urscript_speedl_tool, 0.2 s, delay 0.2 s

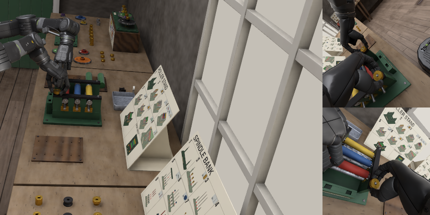R -315 779 1585, 0 100 0, 100 0 0, 22, tips 14 27 124, 24 65 125, 6 65 125, -10 43 56, -22 42 51. L -341 779 1739, 0 100 -1, 1 1 100, 23, tips 16 -28 124, 24 -66 125, 6 -65 125, -10 -42 56, -22 -42 51. Base. Camera 918, 7 45 89, 99 -15 0

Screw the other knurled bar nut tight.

speedl(in_tool([0.000, 0.000, 0.000, 0.01, -0.02, 0.18]), a=5) # right
rq_move(236) # right
set_thumb([0.000, 0.000, 0.000]) # right
set_index([0.000, 0.000, 0.000]) # right
set_middle([0.000, 0.000, 0.000]) # right
set_ring([0.000, 0.000, 0.000]) # right
set_little([0.000, 0.000, 0.000]) # right
speedl(in_tool([0.000, 0.002, 0.000, 0.00, -0.02, 0.16]), a=5) # left
rq_move(236) # left
set_thumb([0.000, 0.000, 0.000]) # left
set_index([0.000, 0.000, 0.000]) # left
set_middle([0.000, 0.000, 0.000]) # left
set_ring([0.000, 0.000, 0.000]) # left
set_little([0.000, 0.000, 0.000]) # left
set_base([0.000, 0.000, 0.00])
